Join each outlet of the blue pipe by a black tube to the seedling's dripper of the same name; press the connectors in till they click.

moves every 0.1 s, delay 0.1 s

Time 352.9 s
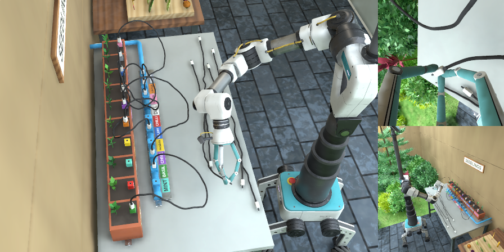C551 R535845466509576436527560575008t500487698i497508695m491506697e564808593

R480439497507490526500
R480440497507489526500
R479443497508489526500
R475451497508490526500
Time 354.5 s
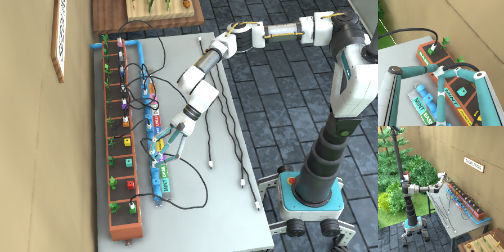C551 R468813463439560448435499576009t500487698i497508694m491506697e551774582

R455514496506492522500
R466520494505494519500
R476524492504495516500
R484525492503496512500
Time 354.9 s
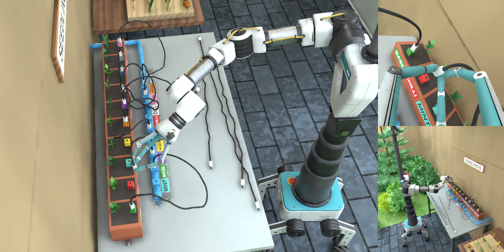C551 R453817462431548446431479569009t500487698i497508694m491506697e551777577

R490523493503496510500
R494518495502497507500
R497512496501498505500
R499506497
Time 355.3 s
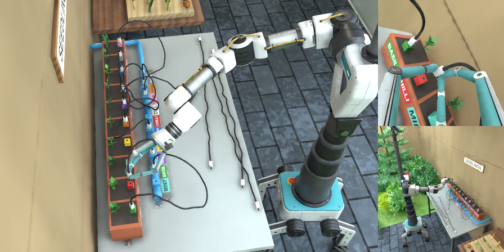C551 R448826460428540444431467564009t500487698i497508694m491506697e553782572

hold
hold
hold
Rt500531487m539477476
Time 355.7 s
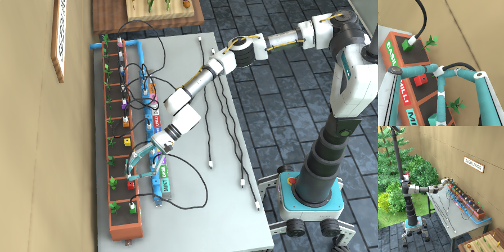C551 R447827459428539443431466564009t500487698i497508694m491506697e553783571

hold
R503499499
hold
hold
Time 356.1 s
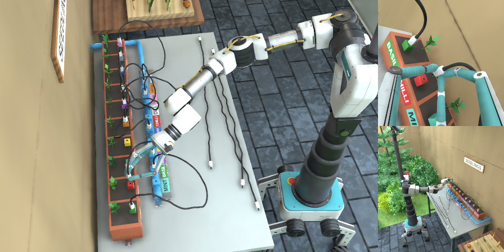C551 R447827459428539443431466564008t500487698i497508694m491505697e553783571

hold
hold
hold
R502506499502500499500
R502513499503500499500
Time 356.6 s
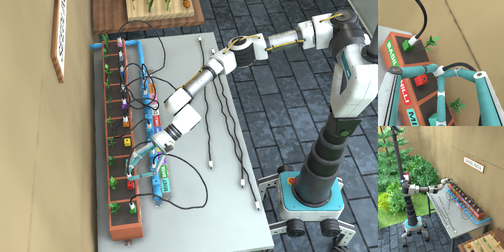C551 R447827459428540444431466564008t500487698i497508694m491505697e553783571

R503515499503500499500
R502514499
R502510499t500530488m539477475
R502508499
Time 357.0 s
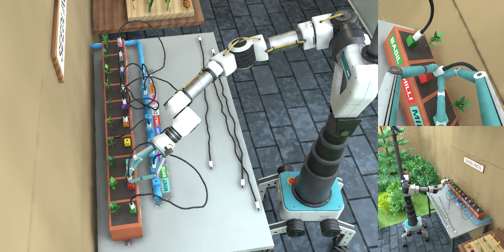C551 R448832459428542445431465563008t500487698i497508695m491506697e553784570

R502506499t500531487m537478478
R502506499
R502507499
R502508499
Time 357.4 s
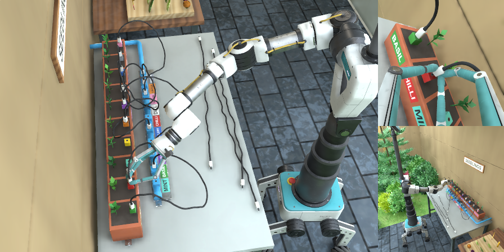C551 R448834459428542445431465563009t500487698i497508695m491505697e554785569

hold
hold
hold
R502508501499501499500t500536483i469472476m543474472
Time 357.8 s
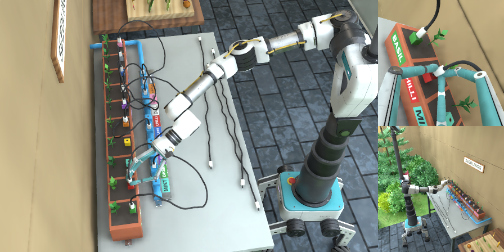C551 R448835459428541444431465563008t500487698i498508695m492506697e554786568

R502509501497501499500t500545477i460467466m552469461
R502511501497500499500t500546476i459466464m553468459
R501512501t500545476i458466464
R501514501m553467459
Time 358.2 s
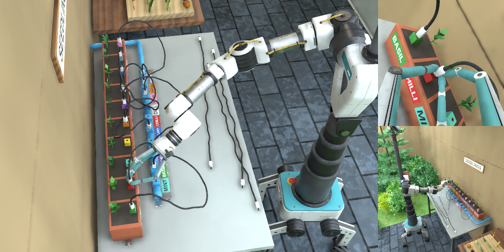C551 R448835459428540444431467564008t500488697i498509695m492507697e554787569

R501515501
R501517501
R501518501t500546474i459465464
hold
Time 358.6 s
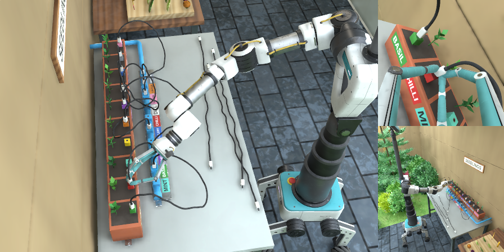C551 R448836459428539442431468565008t500489696i497510694m492507697e554788568

hold
Rt500545475
hold
hold
